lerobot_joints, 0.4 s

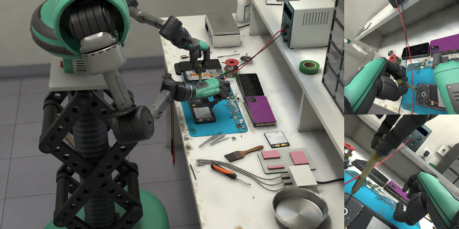R joints 18 20 -73 93 122 56 -87, 429 51 816, 61 12 -79, 77 16 62, 16, tips 17 25 106, 17 68 107, 6 44 74, -10 41 66, -21 39 60. L joints 20 39 -57 128 -5 -104 90, 362 139 893, 5 2 -100, -84 -54 -6, 6, tips 15 -36 124, 24 -56 125, 6 -58 125, -10 -41 62, -21 -40 56. Torso joints 342. Base. Camera 75 -1509 1888, 9 81 -58, 99 -12 -1
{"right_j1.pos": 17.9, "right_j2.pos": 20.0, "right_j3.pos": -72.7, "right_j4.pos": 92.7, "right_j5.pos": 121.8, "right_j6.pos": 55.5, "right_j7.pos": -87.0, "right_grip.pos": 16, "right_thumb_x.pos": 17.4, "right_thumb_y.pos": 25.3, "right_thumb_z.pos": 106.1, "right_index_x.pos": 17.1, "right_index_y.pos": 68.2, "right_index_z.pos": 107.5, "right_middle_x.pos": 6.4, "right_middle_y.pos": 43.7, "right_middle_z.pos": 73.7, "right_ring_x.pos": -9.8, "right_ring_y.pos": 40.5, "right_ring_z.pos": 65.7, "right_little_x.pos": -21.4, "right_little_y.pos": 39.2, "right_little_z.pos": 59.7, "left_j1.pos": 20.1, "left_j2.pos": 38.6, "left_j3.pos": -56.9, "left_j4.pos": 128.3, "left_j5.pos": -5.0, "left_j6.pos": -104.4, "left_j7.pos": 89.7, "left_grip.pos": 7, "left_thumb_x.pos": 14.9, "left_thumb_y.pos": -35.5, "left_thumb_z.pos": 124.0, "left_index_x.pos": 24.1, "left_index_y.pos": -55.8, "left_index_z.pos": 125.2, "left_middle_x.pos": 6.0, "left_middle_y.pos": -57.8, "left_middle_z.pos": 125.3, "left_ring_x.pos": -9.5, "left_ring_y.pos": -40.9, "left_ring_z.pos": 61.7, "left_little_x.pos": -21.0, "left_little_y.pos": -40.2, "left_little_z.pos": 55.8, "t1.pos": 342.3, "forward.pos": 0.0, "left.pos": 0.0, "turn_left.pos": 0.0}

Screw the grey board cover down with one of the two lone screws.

{"right_j1.pos": 17.9, "right_j2.pos": 20.0, "right_j3.pos": -72.7, "right_j4.pos": 92.7, "right_j5.pos": 121.8, "right_j6.pos": 55.5, "right_j7.pos": -87.0, "right_grip.pos": 16, "right_thumb_x.pos": 17.4, "right_thumb_y.pos": 24.8, "right_thumb_z.pos": 106.7, "right_index_x.pos": 17.3, "right_index_y.pos": 68.3, "right_index_z.pos": 107.9, "right_middle_x.pos": 6.4, "right_middle_y.pos": 43.7, "right_middle_z.pos": 73.8, "right_ring_x.pos": -9.8, "right_ring_y.pos": 40.6, "right_ring_z.pos": 65.9, "right_little_x.pos": -21.3, "right_little_y.pos": 39.4, "right_little_z.pos": 59.5, "left_j1.pos": 19.4, "left_j2.pos": 39.6, "left_j3.pos": -56.6, "left_j4.pos": 129.2, "left_j5.pos": -4.9, "left_j6.pos": -104.2, "left_j7.pos": 90.0, "left_grip.pos": 0, "left_thumb_x.pos": 15.5, "left_thumb_y.pos": -39.8, "left_thumb_z.pos": 123.6, "left_index_x.pos": 23.3, "left_index_y.pos": -53.5, "left_index_z.pos": 124.2, "left_middle_x.pos": 5.8, "left_middle_y.pos": -56.0, "left_middle_z.pos": 124.6, "left_ring_x.pos": -9.7, "left_ring_y.pos": -41.3, "left_ring_z.pos": 61.2, "left_little_x.pos": -21.0, "left_little_y.pos": -40.2, "left_little_z.pos": 54.8, "t1.pos": 342.4, "forward.pos": -0.2, "left.pos": 0.0, "turn_left.pos": 0.0}
